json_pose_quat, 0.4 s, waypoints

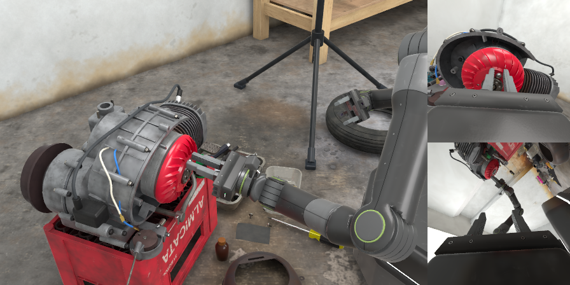R 456 -37 315, -21 95 23, -67 3 -74, 58. L 413 579 445, 85 49 20, 46 -87 17, 19. Camera -332 1044 1117, 67 -47 -58, -60 -80 -4
{"right": {"position": [0.456, -0.037, 0.315], "rotation": [0.701, -0.602, 0.150, 0.352], "gripper": 0.058}, "left": {"position": [0.413, 0.579, 0.445], "rotation": [0.134, -0.596, -0.216, -0.761], "gripper": 0.019}}

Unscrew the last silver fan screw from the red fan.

{"left": {"position": [0.418, 0.573, 0.444], "rotation": [0.448, -0.630, 0.061, -0.631]}}
